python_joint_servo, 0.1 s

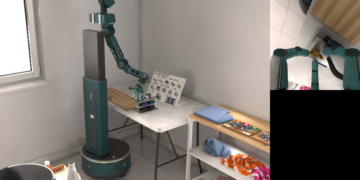R joints 81 22 55 -37 -94 -65, 76 -389 111, 0 0 -100, 98 -22 0, 35, tips 0 -26 136, 27 16 137, -17 10 135. Torso joints 842. Base. Camera -2329 -2419 1288, 72 62 -32, 65 -76 0
arm.servo_j([1.410, 0.392, 0.952, -0.642, -1.632, -1.136])
arm.gripper.move(0.035)
arm.move_thumb(0.000, -0.026, 0.136)
arm.move_index(0.027, 0.016, 0.137)
arm.move_middle(-0.017, 0.010, 0.135)
torso.move(0.842)
base.move(0.000, 0.000, 0.000)

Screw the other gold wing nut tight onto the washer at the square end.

arm.servo_j([1.408, 0.372, 1.039, -0.646, -1.683, -1.176])
arm.gripper.move(0.037)
arm.move_index(0.025, 0.015, 0.137)
arm.move_middle(-0.021, 0.012, 0.136)
